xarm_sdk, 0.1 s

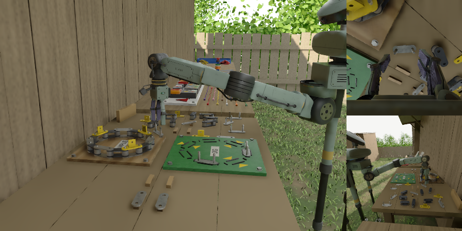R 857 -18 64, 0 0 -100, 52 -85 0, 69. Base. Camera 641 1258 412, 12 -96 -25, -99 -12 0
arm.set_servo_cartesian([856.5, -17.6, 64.5, -179.9, 0.0, 31.4])
arm.set_gripper_position(492)
base.move(0.0, 0.0, 0.0)

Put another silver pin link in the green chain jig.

arm.set_servo_cartesian([856.6, -15.9, 60.7, -180.1, -0.1, 31.5])
base.move(-0.2, 0.2, 0.0)
